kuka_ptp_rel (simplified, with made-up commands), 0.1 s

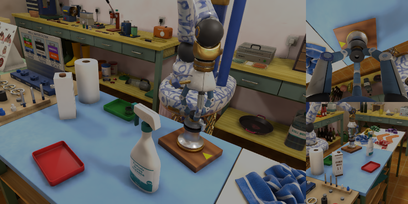R joints 3 22 40 106 -16 57 -166, 430 217 150, 0 1 -100, -86 -51 -1, 32, tips 0 -24 146, 21 12 146, -21 12 146. Torso joints 439. Base. Camera 1020 428 502, -75 -48 -47, -56 82 6

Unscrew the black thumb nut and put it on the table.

PTP_REL {A1 -0.25, A2 -0.03, A3 -0.28, A4 -0.02, A5 0.07, A6 -0.06, A7 1.15}
GRIP(33.2)
SET_thumb({thumb_x 0.0, thumb_y -1.5, thumb_z 0.3})
SET_index({index_x 1.4, index_y 0.5, index_z 0.3})
SET_middle({middle_x -1.3, middle_y 0.3, middle_z 0.3})
